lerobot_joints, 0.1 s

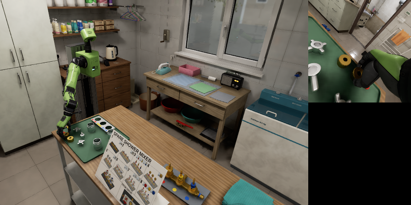R joints 43 43 51 -80 56, 537 -642 854, 0 0 -100, 13 -99 0, 36, tips 15 21 124, 24 72 125, 6 72 125, -10 40 64. Torso joints 637. Base. Camera 1737 -1249 1775, -50 73 -47, 81 58 3
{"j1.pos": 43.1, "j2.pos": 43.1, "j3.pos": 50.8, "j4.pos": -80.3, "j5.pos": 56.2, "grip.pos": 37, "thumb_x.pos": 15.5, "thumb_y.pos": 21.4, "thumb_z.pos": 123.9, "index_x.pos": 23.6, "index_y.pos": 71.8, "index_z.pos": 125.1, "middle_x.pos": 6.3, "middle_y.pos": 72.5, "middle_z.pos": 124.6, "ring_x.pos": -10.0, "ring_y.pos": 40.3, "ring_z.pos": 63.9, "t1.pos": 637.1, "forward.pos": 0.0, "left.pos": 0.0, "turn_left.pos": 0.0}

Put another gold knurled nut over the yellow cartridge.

{"j1.pos": 44.2, "j2.pos": 43.9, "j3.pos": 53.0, "j4.pos": -83.5, "j5.pos": 55.6, "grip.pos": 22, "thumb_x.pos": 16.7, "thumb_y.pos": 36.6, "thumb_z.pos": 120.6, "index_x.pos": 22.7, "index_y.pos": 63.6, "index_z.pos": 123.4, "middle_x.pos": 6.3, "middle_y.pos": 63.6, "middle_z.pos": 122.8, "ring_x.pos": -10.0, "ring_y.pos": 40.3, "ring_z.pos": 61.8, "t1.pos": 637.1, "forward.pos": 0.0, "left.pos": 0.0, "turn_left.pos": 0.0}
